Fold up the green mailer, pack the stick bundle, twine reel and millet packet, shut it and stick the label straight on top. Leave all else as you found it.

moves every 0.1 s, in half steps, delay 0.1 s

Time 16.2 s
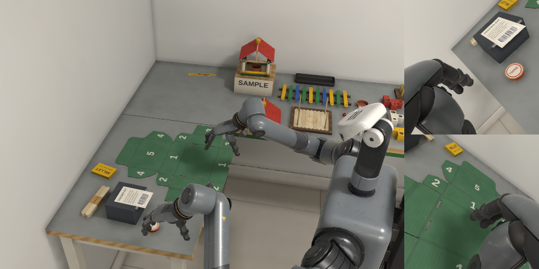C538 R518763562499600500409500541096t517487622i529606624m506607625r482607621e613768563 L474761461501600499591499460096t517513622i529394623m506393625r482393621e514754372

hold
R500496500 L500496500
R500486500e500486500 L500486500e500486500
R500472500e500472500 L500474500e501472499
R500462500e500462500 L500462500e501462499
R501454499e499458501 L501452499e499458501
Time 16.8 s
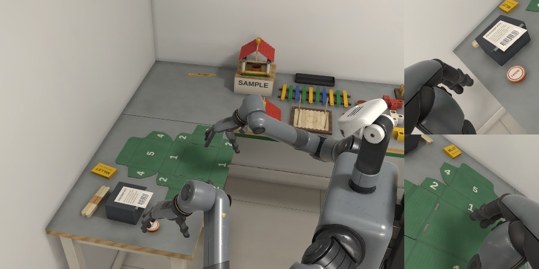C538 R518759562499600500409500541096t517487622i529606624m506607625r482607621e613765563 L474757461501600499591499459096t517513622i529394623m506393625r482393621e514751372

R500450500e496456501 L500448500e497456503
R500450500e496456501 L500452500e499456501
R500456500e500458500 L500458500e500458500
R501460499e501458501 L500458500e500458500
R501460499e500460500 L500458500e500460500
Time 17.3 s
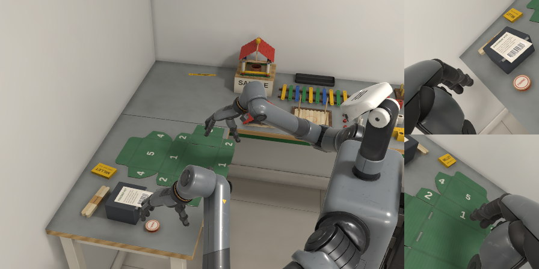C538 R518746562499600500409499541096t517487622i529606624m506607625r482607621e612753563 L474744461501600499591499460096t517513622i529394623m506393625r482393621e513739372

R500458500e500460500 L500458500e500460500
R500458500e500458500 L501460499e501458499
R500462500e501458499 L501462499e501458499
R500460500e501458499 L500460500e501458499
R500456500e500456500 L500456500e500456500
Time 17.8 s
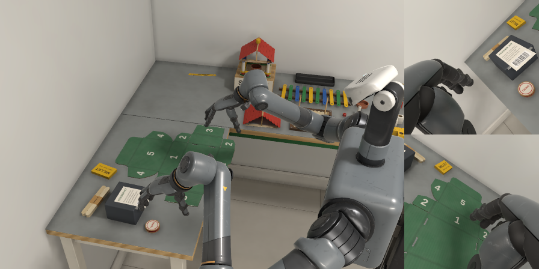C538 R518735562499600500409500541096t517487622i529606624m506607625r482607621e613742563 L474733461501600499591499460096t517513622i529394623m506393625r482393621e513728372

R500456500e500456500 L500456500e500456500
R500460500e503458500 L500460500e501458499
R500470500e506462497 L500468500e503462497
R500482500e506476497 L500482500e503474497
L500494500
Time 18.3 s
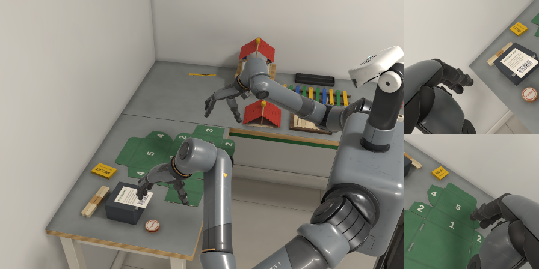C538 R518725562500600500409500541096t517487622i529606624m506607625r482607621e613730563 L474723461501600499591499459096t517513622i529394623m506393625r482393621e514716372

R500498500
hold
hold
hold
E495500
E475498
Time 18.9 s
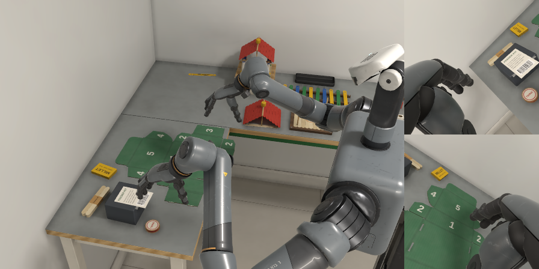C538 R518724562499600500409500541096t517487622i529606624m506607625r482607621e613729563 L474723461501600499591499460096t517513622i529394623m506393625r482393621e514715372

E443495
E409492
E383490
E372490
E378490
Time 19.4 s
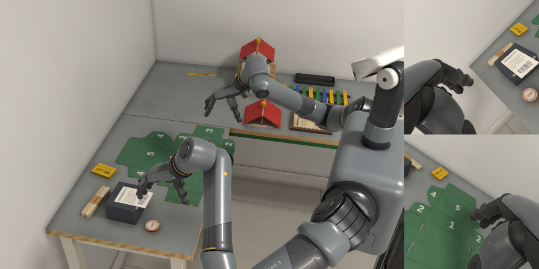C538 R518724562499600500409500541096t517487622i529606624m506607625r482607621e613729563 L474723461501600499591499460096t517513622i529394623m506393625r482393621e514715372

E400492
E435495
hold
hold
hold
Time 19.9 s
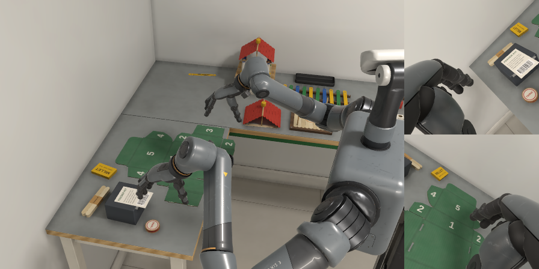C538 R518724562499600500409500541096t517487622i529606624m506607625r482607621e613729563 L474723461501600499591499460096t517513622i529394623m506393625r482393621e514715372

hold
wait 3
B499500497
B497500490
B494500480
B492500471
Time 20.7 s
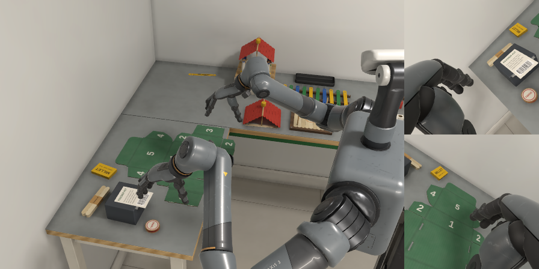C538 R519724562500600500409500542096t517487622i529606623m506607625r482607621e615729563 L474723462501600499591499459096t517513622i529394623m506393625r482393621e514715373

R506498502 L504498502 B489500463
B487501455
L502498502 B485501448
R502500500 B483501442
B481501438
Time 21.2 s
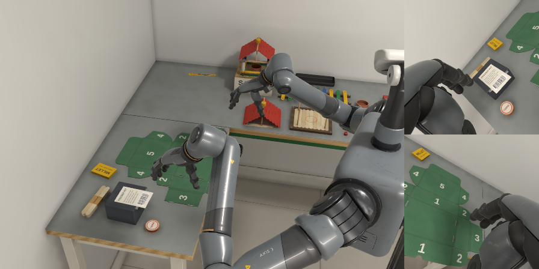C538 R543724572500600500416500554096t517487622i529606623m506607625r482607621e638729559 L484723480501600499584499446096t517513622i529394623m506393625r482393621e509715386

B479501432
R504498499 B478502427
B477502422
L503500501 B476502420
B476502419
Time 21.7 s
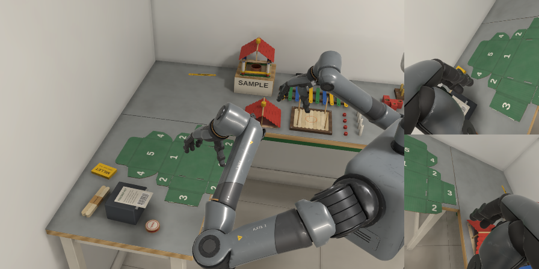C538 R589724581499600500433500574096t517487622i529606623m506607625r482607621e676729543 L507722507500600499567499426096t517513622i529394623m506393625r482393621e507715409

B476502418
B475502418
B475502419
L500498497 B476502420
B477502423
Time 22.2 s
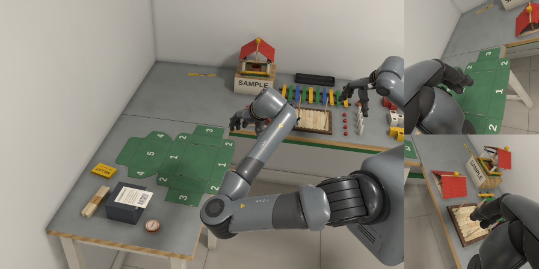C538 R642724575499600500459500591096t517487622i529606623m506607625r482607621e714730512 L543723530500600499541499409096t517513622i529394623m506393625r482393621e513715437

B478502427
B479502431
B481502436
B483502442
R497500501 B484501449
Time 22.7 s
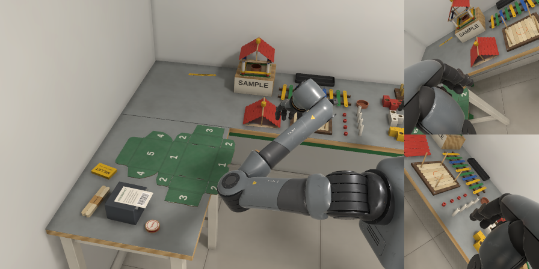C538 R687724556499600500485499599096t517487622i529606623m506607625r482607621e739730476 L579722540500600499515499401096t517513622i529394623m506393625r482393621e524715459

L497500501 B486501456
L496500500 B489501463
B491501470
R498500504 B494501478
B496501486
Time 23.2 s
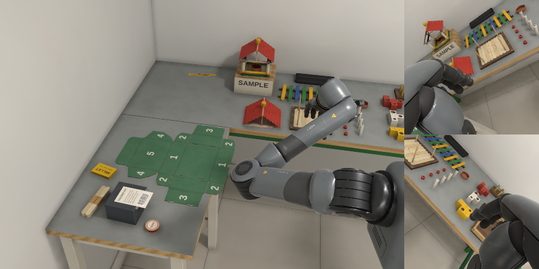C538 R709724540499600501501499600096t517487622i529606623m506607625r482607621e748730452 L600722541500600499499499400096t517513622i529394623m506393625r482393621e533715469

R497500503 L496502500 B500501494
B506501498
L497500501 B516501499
B526501497
B536500494
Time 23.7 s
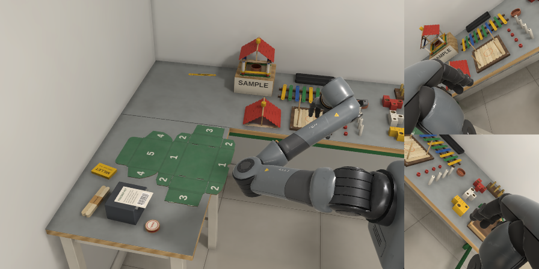C538 R711724540500600501503499600096t517487622i529606623m506607625r482607621e749729453 L601722542500600500497500400096t517513622i529394623m506393625r482393621e534715472

B544500491
B552500491
B558500492
B563499492
B566499492
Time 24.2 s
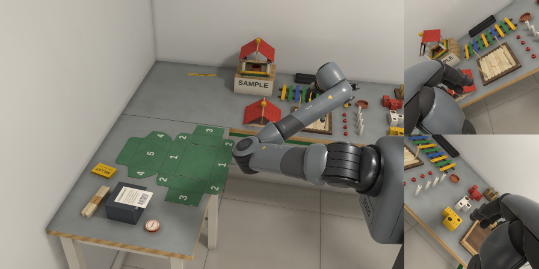C538 R713724565500600501504499600096t517487622i529606623m506607625r482607621e750729477 L603722568500600499497499400096t517513622i529394623m506393625r482393621e535715498

B568499493
B568499494
B566499494
B562499496
B557499497
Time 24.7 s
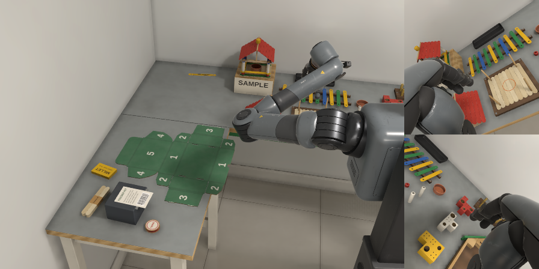C538 R717725601500600500505500600096t517487622i529606623m506607625r482607621e752729511 L607723606500600499495499400096t517513622i529394623m506393625r482393621e538715536

B551499497
B544499498
B535499499
B525499500
B515499501
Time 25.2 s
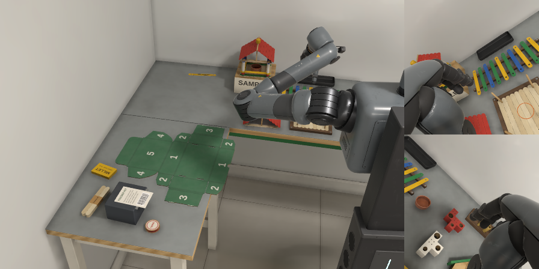C538 R720725626500600500507500600096t517487622i529606623m506607625r482607621e754729536 L610723633500600499494499400096t517513622i529394623m506393625r482393621e540715563

hold
B501499507
B503499514
B506499523
R498502506 L498504506 B509499531
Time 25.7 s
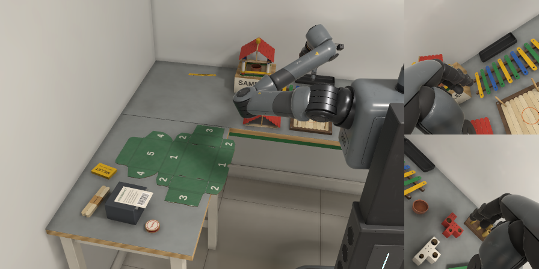C538 R718724630500600501505499600096t517487622i529606623m506607625r482607621e754729542 L609722635500600499495499400096t517513622i529394623m506393625r482393621e540715566

B511499539
R497500501 B514500545
B515500552
R497498501 L496500498 B517500558
B519500564
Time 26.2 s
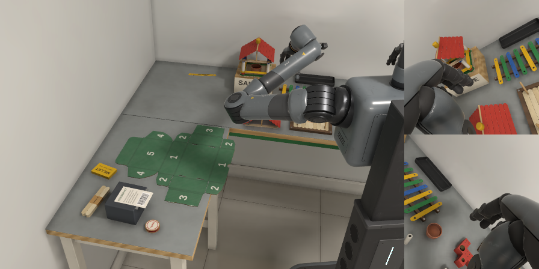C538 R699724646499600500491499600096t517487622i529606623m506607625r482607621e746729564 L589722635500600499509499400096t517513622i529394623m506393625r482393621e531715557

B521501571
R497502501 B522501577
B523501581
B524501583
L500498497 B525502587
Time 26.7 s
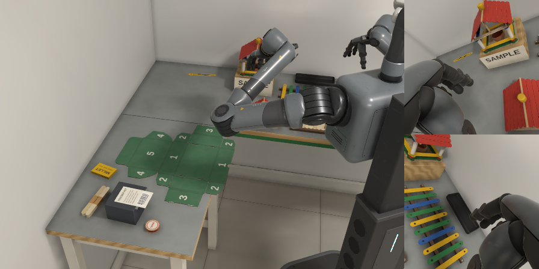C538 R659724667499600500467500594096t517487622i529606623m506607625r482607621e726729598 L556723629500600499534499406096t517513622i529394623m506393625r482393621e519715538

B526502590
L497500500 B526502591
B526502590
R499498498 B526502589
B526502587
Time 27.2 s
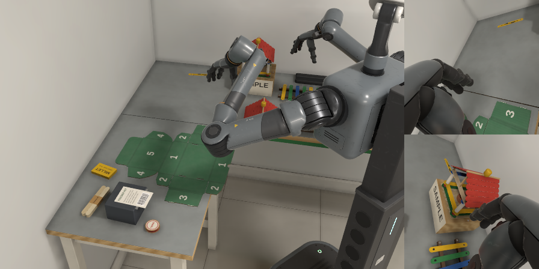C538 R605725677499600500439500579096t517487622i529606623m506607625r482607621e690729632 L519723609500600499561499421096t517513622i529394623m506393625r482393621e512715511

B525502585
B524502583
B523502578
B522502573
B521502567
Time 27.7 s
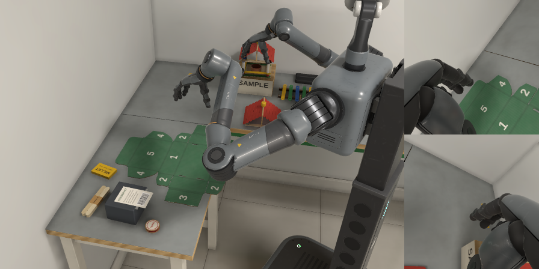C538 R553724670500600500418500558096t517487622i529606623m506607625r482607621e647729653 L490723579501600499582499443096t517513622i529394623m506393625r482393621e513715484

B519502562
R502500500 L502500502 B517502555
B515502547
R504498500 B512501539
B510501531
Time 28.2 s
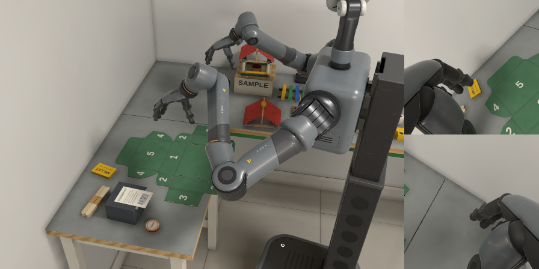C538 R516724655500600500407500538096t517487622i529606623m506607625r482607621e612729660 L476723553501600499593499462096t517513622i529394623m506393625r482393621e519715465

R504500502 B508501524
L502498502 B506501517
R502500502 B503501509
L502498502
hold
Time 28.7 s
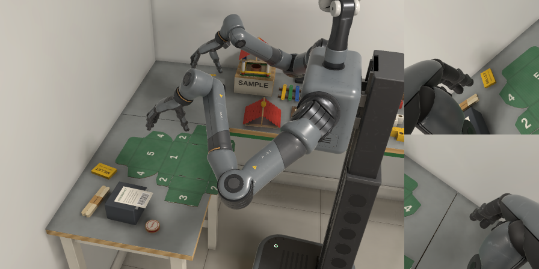C538 R504725648500600500405500530096t517487622i529606623m506607625r482607621e599729660 L472723543501600499595499470096t517513622i529394623m506393625r482393621e522715459

hold
hold
hold
B500500500 E501500
E513503
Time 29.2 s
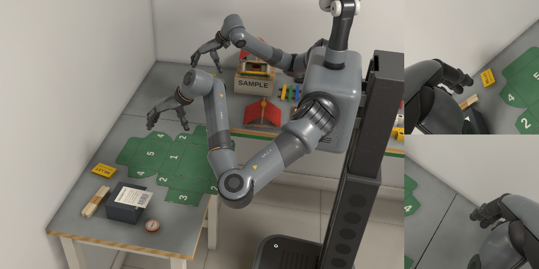C538 R504724648499600500405500530096t517487622i529606623m506607625r482607621e599729660 L472722543501600499595499470096t517513622i529394623m506393625r482393621e522715459

E537509
E568517
E600524
E626531
E645535
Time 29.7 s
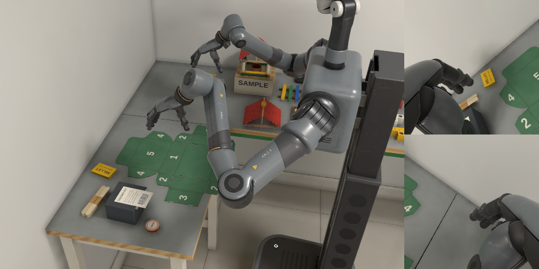C538 R504724648499600500405500530096t517487622i529606623m506607625r482607621e599729660 L472722543501600499595499470096t517513622i529394623m506393625r482393621e522715459

E653537
E651536
E638533
E615528
E585521
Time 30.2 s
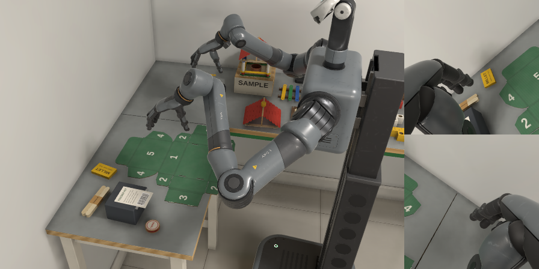C538 R504724648499600500405500530096t517487622i529606623m506607625r482607621e599729660 L472722543501600499595499470096t517513622i529394623m506393625r482393621e522715459

E551513
hold
hold
hold
hold
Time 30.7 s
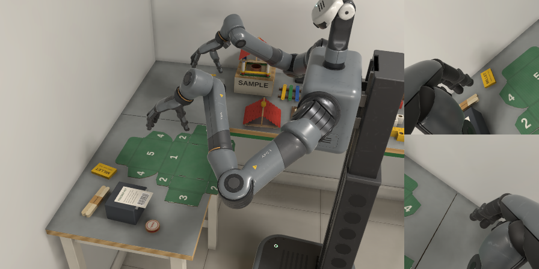C538 R504724648499600500405500530096t517487622i529606623m506607625r482607621e599729660 L472722543501600499595499470096t517513622i529394623m506393625r482393621e522715459

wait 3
Lm500507500r500502500
Lm500533495r502520501
Li500501500m500555474r504551488
Lm500550458r505561459
Lm500527462r503542450
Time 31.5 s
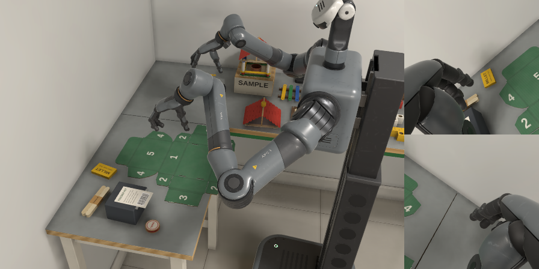C538 R504724648499600500405500530096t517487622i529606623m506607625r482607621e599729660 L472722543501600499595499470079t517513622i529395624m506441608r486433616e522715459

hold
Lm500502493
Lm500500495r500500494
Lm500500496r500499496
L497504504r500499497
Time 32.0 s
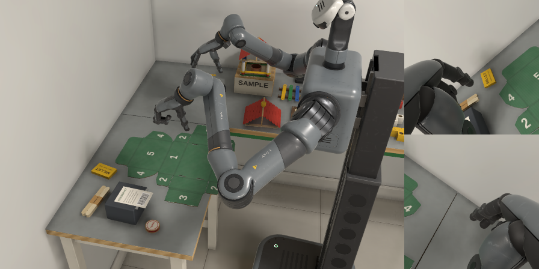C538 R504724648499600500405500530096t517487622i529606623m506607625r482607621e599729660 L472722543501600499595499470071t517513622i529395624m506456577r487461569e522715459

L485514512502500498500
L469526524503500496500e490500515
L454542536505498493500e485498522
L441556546507498493500e480498533
L431570549505498493500e479498539
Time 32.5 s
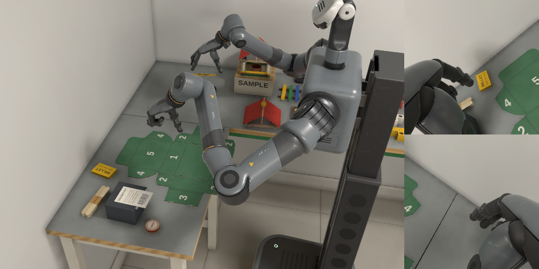C538 R504724648499600500405499530096t517487622i529606623m506607625r482607621e599729660 L465729549505600502596496471071t517513622i529395624m506456575r487460567e520715462

L426580550505496495500e477496543
L423586546504496498500e477496545
L422588540500496502500e478494547
L425584531499496504500e480490547
L430574521497496506500e481488545
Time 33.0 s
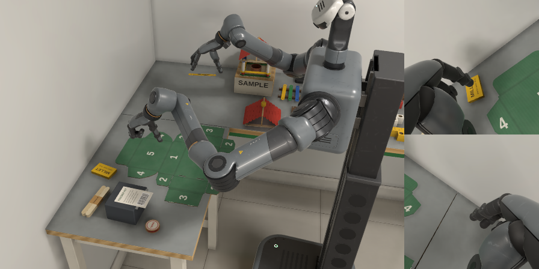C538 R504724648499600500405500530096t517487622i529606623m506607625r482607621e599729660 L445752561508600504596493474071t517513622i529395623m506456575r487460567e513714475

L435560512497498508500e485490540
L444546505497498510500e488492534
L456534499497498510500e493494525
L469520498497500508500e496496517
L484510498e497498508
